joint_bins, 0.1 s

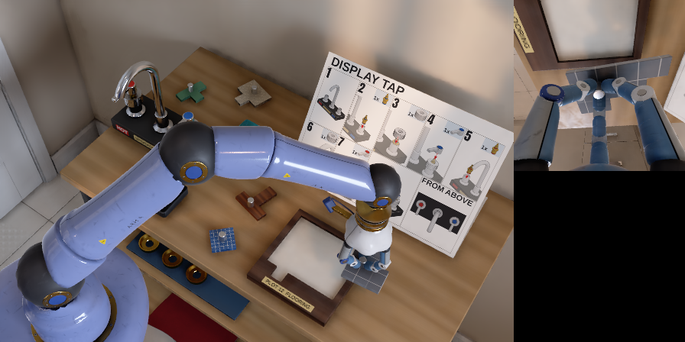R joints 37 45 -17 75 13 61 -17, 447 -412 91, 1 -2 -100, 79 -61 2, 8, tips 0 -12 146, 9 6 145, -11 6 145. Torso joints 488. Base. Camera -199 -572 1212, 51 32 -79, 53 -85 0

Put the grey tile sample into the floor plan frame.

124 127 125 131 130 127 144 23 128 128 128 128 128 128 128 128 128 128 128 128 128
